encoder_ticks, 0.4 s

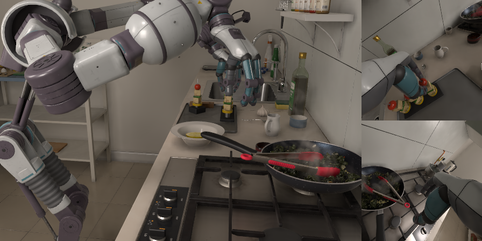R joints 75 74 -31 102 43 -115 80, 627 -656 269, -3 -1 -100, 25 -97 1, 76, tips 21 10 153, 30 106 155, 5 106 155. L joints 124 28 -109 98 70 -49 60, 779 -58 141, -3 -7 -100, -92 39 0, 13, tips 21 -35 153, 23 -79 155, 9 -56 78. Torso joints 489. Base. Camera 355 -1470 480, 14 94 -32, 99 -15 0
2901,2886,1690,3211,2541,737,2953,76,21,10,153,30,106,155,5,106,155,3463,2362,808,3160,2843,1487,2731,13,21,-35,153,23,-79,155,9,-56,78,489,0,0,2048

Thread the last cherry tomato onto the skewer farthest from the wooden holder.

2900,2886,1690,3211,2541,737,2953,76,22,10,153,30,107,155,5,106,155,3453,2360,802,3159,2828,1495,2740,14,21,-34,153,23,-80,155,9,-56,79,490,0,0,2048
